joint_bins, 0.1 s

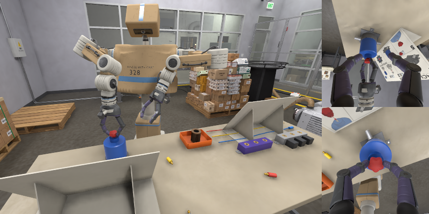R joints 104 -4 -123 65 -64 27 -102, 463 -98 175, 0 0 -100, -13 -99 0, 30, tips 0 -22 145, 0 24 146. L joints 94 24 -95 124 -62 -27 46, 387 48 221, 39 -43 -82, 74 68 0, 63, tips 0 40 146, 0 -40 147. Torso joints 621. Base. Camera 1030 152 540, -93 -5 -37, -5 100 0

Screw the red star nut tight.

124 129 137 123 119 123 163 30 128 128 128 128 128 128 128 128 128 128 128 128 128 127 128 128 128 128 128 128 128 128 128 128
